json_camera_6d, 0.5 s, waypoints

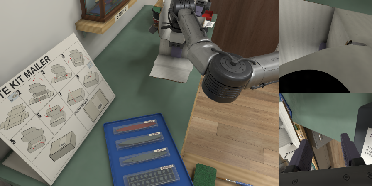R 313 -416 1249, -38 92 -7, 21 16 96, 56. L 146 -156 900, 0 75 66, 32 -62 71, 3. Base. Camera 1451, 0 -75 -66
{"right": {"position": [0.313, -0.416, 1.249], "rotation": [-0.902, -0.348, 0.258, 0.212, 0.164, 0.963], "gripper": 0.056}, "left": {"position": [0.146, -0.156, 0.900], "rotation": [-0.946, -0.216, 0.241, 0.324, -0.625, 0.710], "gripper": 0.003}, "base": [0.000, 0.000, 0.000]}

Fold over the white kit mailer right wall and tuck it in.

{"right": {"position": [0.310, -0.406, 1.250], "rotation": [-0.902, -0.345, 0.259, 0.211, 0.171, 0.962], "gripper": 0.056}, "left": {"position": [0.147, -0.159, 0.896], "rotation": [-0.946, -0.217, 0.239, 0.323, -0.628, 0.708], "gripper": 0.003}, "base": [0.000, 0.000, 0.000]}
